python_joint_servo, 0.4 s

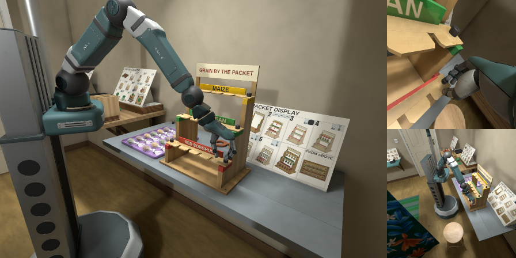R joints 40 40 102 1 4, 534 -382 135, 3 3 -100, 73 -69 0, 20, tips 15 29 124, 24 65 126, 6 64 125. Torso joints 599. Base. Camera 171 -895 446, 41 85 -33, 91 -42 4
arm.servo_j([0.706, 0.696, 1.784, 0.014, 0.064])
arm.gripper.move(0.020)
arm.move_thumb(0.015, 0.029, 0.124)
arm.move_index(0.024, 0.065, 0.126)
arm.move_middle(0.006, 0.064, 0.125)
torso.move(0.599)
base.move(0.000, 0.000, 0.000)

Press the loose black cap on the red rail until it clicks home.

arm.servo_j([0.706, 0.730, 1.774, -0.009, 0.063])
arm.gripper.move(0.021)
arm.move_index(0.024, 0.065, 0.125)
